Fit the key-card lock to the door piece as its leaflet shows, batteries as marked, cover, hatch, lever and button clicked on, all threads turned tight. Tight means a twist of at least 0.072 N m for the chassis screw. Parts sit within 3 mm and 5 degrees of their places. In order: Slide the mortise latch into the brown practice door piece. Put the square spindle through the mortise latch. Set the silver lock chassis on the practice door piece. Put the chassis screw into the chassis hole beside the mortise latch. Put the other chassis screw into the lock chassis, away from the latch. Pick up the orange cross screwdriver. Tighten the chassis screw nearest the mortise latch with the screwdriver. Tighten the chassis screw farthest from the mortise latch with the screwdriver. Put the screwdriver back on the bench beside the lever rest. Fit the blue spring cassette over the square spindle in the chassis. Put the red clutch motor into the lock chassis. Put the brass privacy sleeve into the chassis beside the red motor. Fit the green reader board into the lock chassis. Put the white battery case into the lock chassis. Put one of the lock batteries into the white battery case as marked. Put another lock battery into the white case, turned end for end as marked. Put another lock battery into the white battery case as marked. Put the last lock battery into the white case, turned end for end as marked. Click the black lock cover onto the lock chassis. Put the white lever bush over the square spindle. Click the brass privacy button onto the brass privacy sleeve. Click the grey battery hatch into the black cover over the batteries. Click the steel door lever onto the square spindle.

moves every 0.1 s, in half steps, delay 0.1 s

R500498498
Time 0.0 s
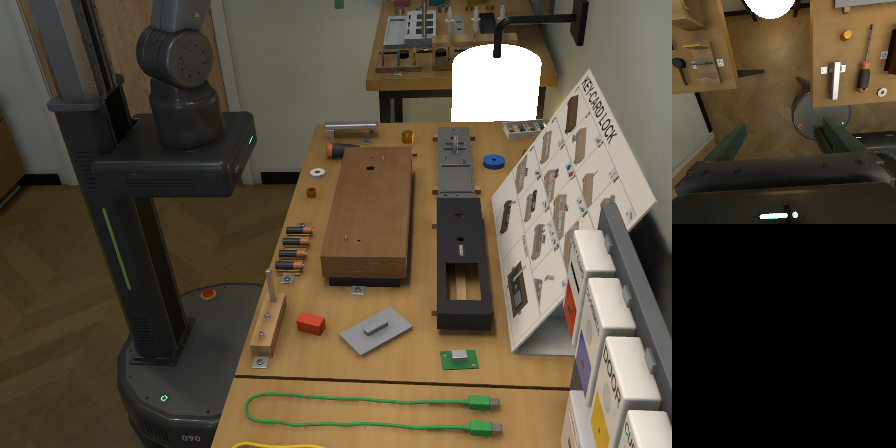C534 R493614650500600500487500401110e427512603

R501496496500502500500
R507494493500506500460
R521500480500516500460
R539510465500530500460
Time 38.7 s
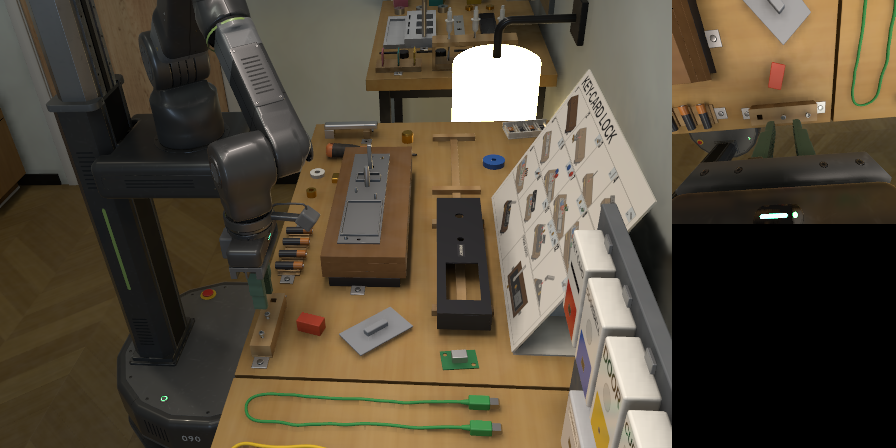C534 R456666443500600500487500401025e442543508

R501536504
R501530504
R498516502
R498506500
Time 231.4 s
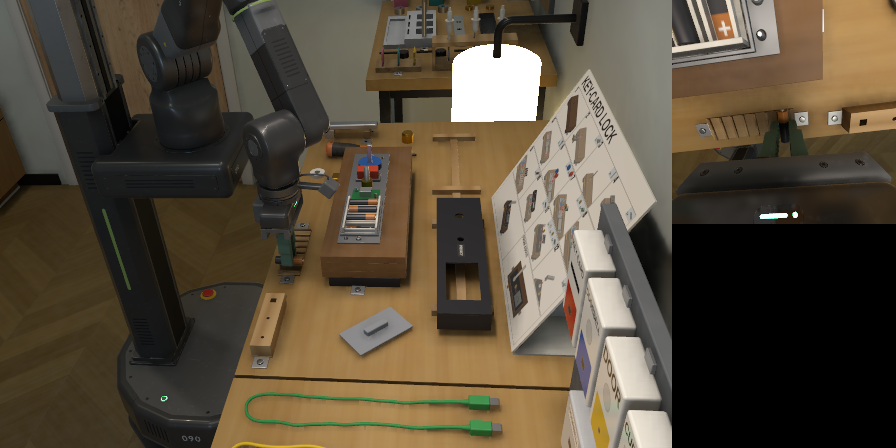C534 R463675481500600500480500402013e451535523

R525440504500570500500
R531440505500586500500
R533446505500594498500
R534456507500598498500
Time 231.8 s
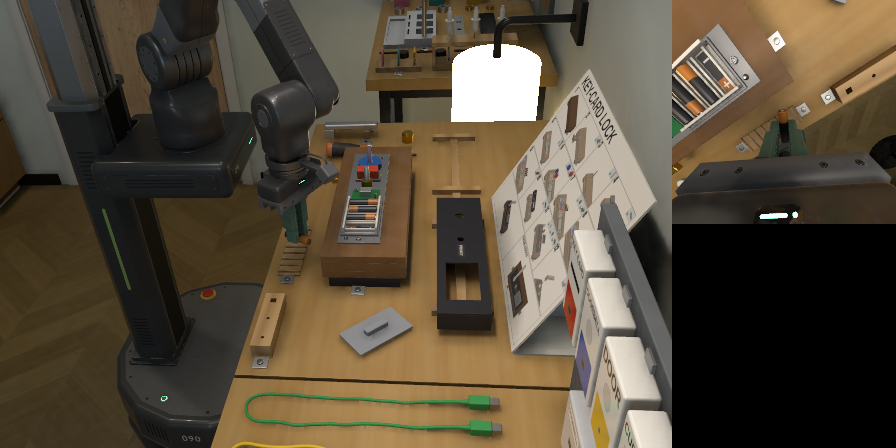C534 R468663481500600499433499426013e448529530

R536466506502598500500
R536476506502600500500
R533482505500600500500
R534484507500600500500
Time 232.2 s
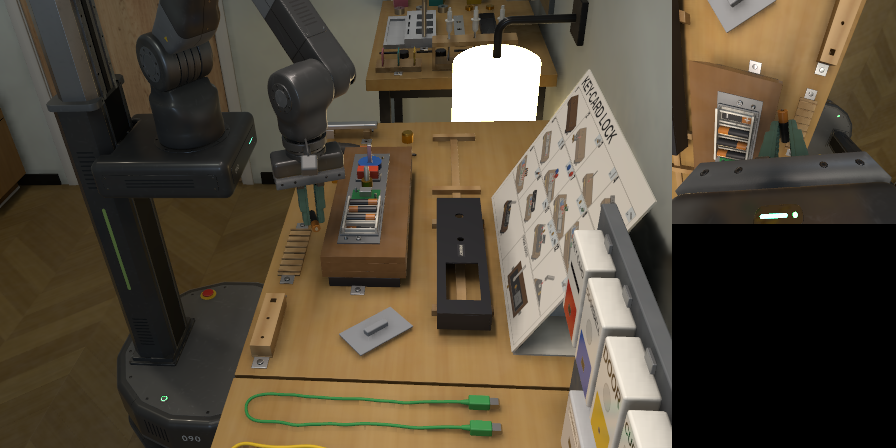C534 R476657482500600500401500489013e449527534

R534486507500600498500
R535490504500598498500
R533494505500598500500
R534496507500600500500
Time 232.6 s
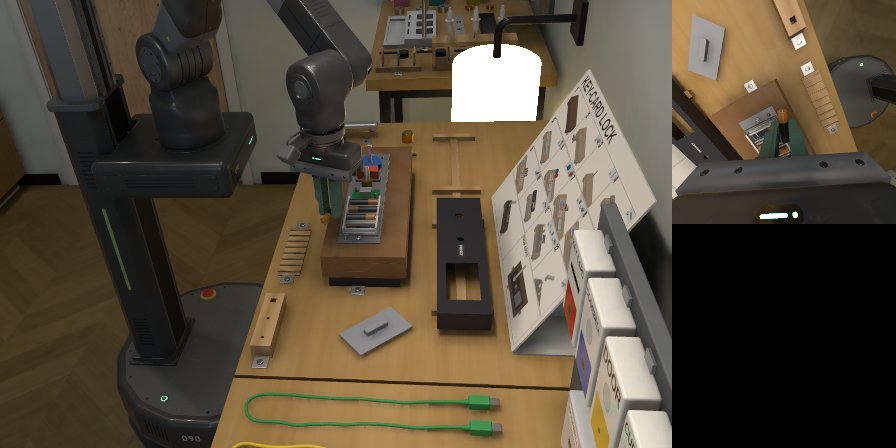C534 R483655483500600500419500558013e451527536

R534498507500600500500
R533498505500596498500
R531502505500590498500
R525506506500576500500
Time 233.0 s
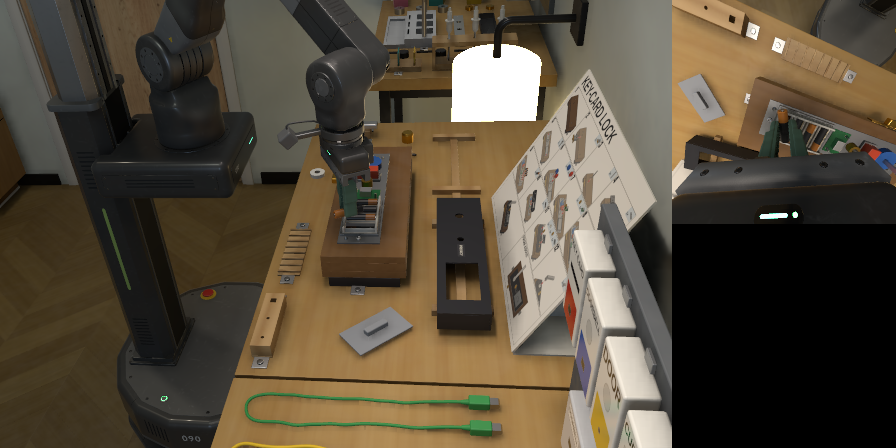C534 R491655484500600500476500597013e454529537

R517512505500556500500
R509514503498532500500
R502510502498514500500
hold
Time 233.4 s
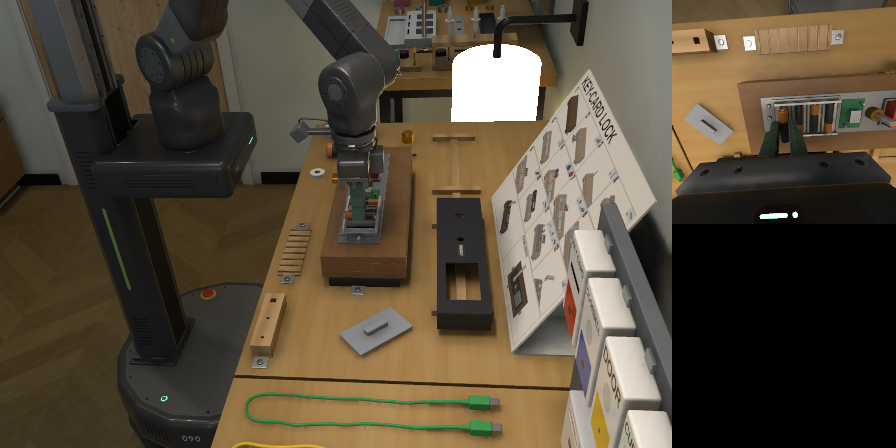C534 R494657484500600500512500599013e458531536

R498500502
hold
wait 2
R499502504500502500500
R501506504
